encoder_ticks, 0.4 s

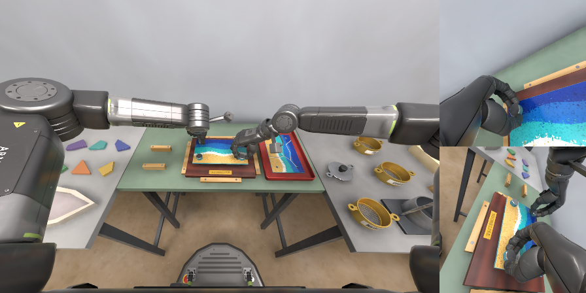R joints 103 43 -114 106 106 -37 -20, 446 -90 67, 0 -1 -100, 29 96 -1, 17, tips 14 31 124, 24 62 125, 6 64 125, -10 40 63, -21 39 56. L joints 102 23 -111 99 58 -75 100, 534 78 69, 0 1 -100, -96 -27 0, 18, tips 17 -30 124, 24 -63 125, 6 -63 125, -10 -40 63, -21 -39 57. Torso joints 295. Base. Head 0 46. Camera 92 -1 524, 66 0 -75, 0 -100 0
3225,2538,750,3254,3252,1628,1824,17,14,31,124,24,62,125,6,64,125,-10,40,63,-21,39,56,3204,2309,783,3175,2704,1193,3188,18,17,-30,124,24,-63,125,6,-63,125,-10,-40,63,-21,-39,57,295,0,0,2048,2048,2574

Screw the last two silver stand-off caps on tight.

3226,2546,755,3375,2800,1573,2518,3,17,40,122,23,55,123,6,58,123,-10,40,59,-21,40,53,3215,2401,765,3207,2707,1429,2871,2,15,-46,119,23,-56,123,6,-55,122,-10,-40,58,-21,-40,54,296,0,0,2048,2048,2573
